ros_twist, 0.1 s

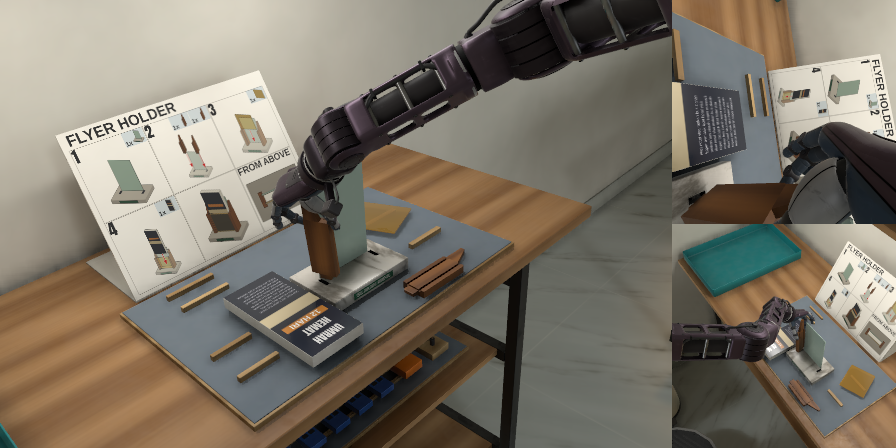R 598 -356 148, -2 -45 -89, 100 7 -5, 59, tips 15 -5 104, 18 86 105, 7 48 105, -11 82 102, -23 83 89. Base. Camera 204 427 634, 35 -80 -49, -93 -36 -8

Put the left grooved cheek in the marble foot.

twist: {linear: {x: 0.004, y: -0.018, z: 0.006}, angular: {x: -0.13, y: -0.02, z: -0.17}}
gripper: {position: 0.044}
thumb: {thumb_x: 0.000, thumb_y: 0.000, thumb_z: 0.000}
index: {index_x: 0.000, index_y: 0.000, index_z: 0.000}
middle: {middle_x: 0.000, middle_y: 0.000, middle_z: 0.000}
ring: {ring_x: 0.000, ring_y: 0.000, ring_z: 0.000}
little: {little_x: 0.000, little_y: 0.000, little_z: 0.000}
cmd_vel: {linear: {x: 0.000, y: 0.000}, angular: {z: 0.00}}
